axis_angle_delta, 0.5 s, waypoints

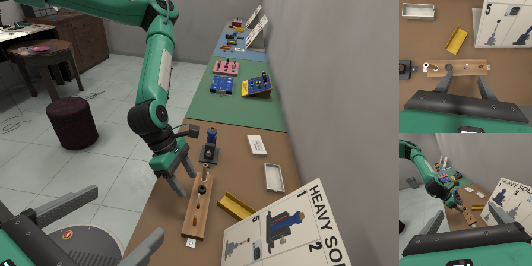R 484 -97 316, 40 87 -30, 91 -41 5, 110. L 535 131 112, 47 -12 -87, -25 -97 0, 62. Camera 591 -228 564, -7 79 -61, 99 13 5

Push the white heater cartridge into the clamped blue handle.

right position: 0.0 0.0 0.0
left position: 3.8 -1.1 -7.4; gripper: 3.1
